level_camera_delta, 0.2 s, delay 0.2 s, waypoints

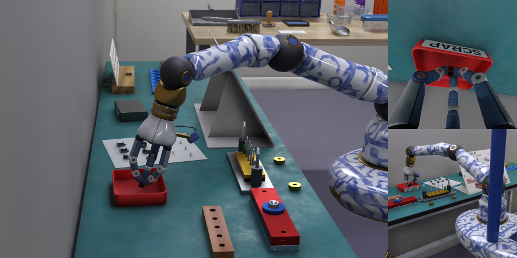R -101 581 1291, -28 95 -11, -13 -15 -98, 9, tips 0 -18 148, 9 5 147, -6 6 146. Base. Camera 623, 1 34 94, 100 -2 0

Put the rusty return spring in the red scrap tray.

R500506500500500500491t500506497i497497498m504495497
